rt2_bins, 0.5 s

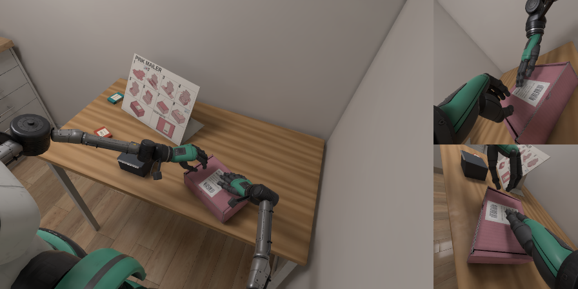R 519 -307 64, -6 13 -99, 72 69 5, 30, tips 56 104 74, 27 144 97, 4 154 102, -18 145 98, -40 123 85. L 564 -148 125, 28 -39 -88, -49 73 -48, 21, tips 16 -29 124, 21 -65 125, 4 -64 125, -12 -65 122, -28 -67 109. Base. Camera 7 -389 937, 64 20 -74, 37 -93 6

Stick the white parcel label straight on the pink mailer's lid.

0 128 128 128 128 128 128 215 128 128 128 128 128 128 128 127 128 128 128 128 128 128 128 134 130 103 134 134 111 200 128 128 128 128 128 128 128 128 128 128 128 128 128 128 128 128 128 128
